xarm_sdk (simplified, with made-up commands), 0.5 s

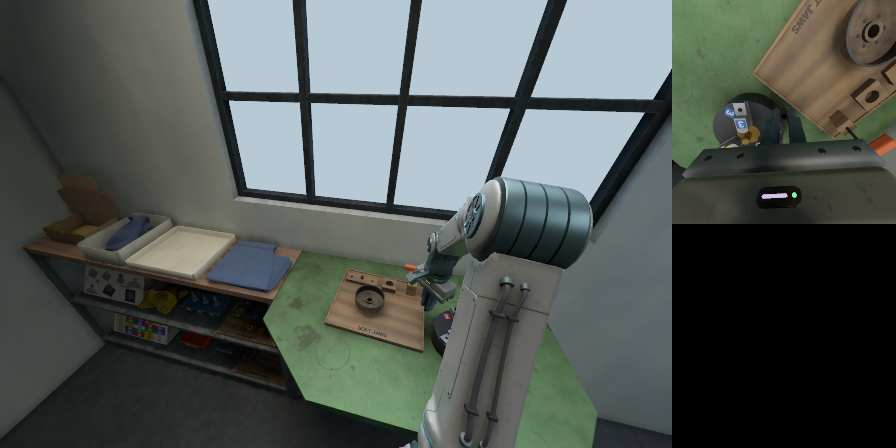R 465 -211 132, 1 0 -100, 95 32 1, 11. Base. Camera 12 137 735, 84 -13 -53, -15 -99 0
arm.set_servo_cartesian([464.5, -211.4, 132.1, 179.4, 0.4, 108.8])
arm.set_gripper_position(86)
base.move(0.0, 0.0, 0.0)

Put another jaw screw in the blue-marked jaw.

arm.set_servo_cartesian([389.5, -247.1, 120.0, 179.8, 0.2, 106.7])
arm.set_gripper_position(0)
base.move(-0.1, 0.0, 0.0)
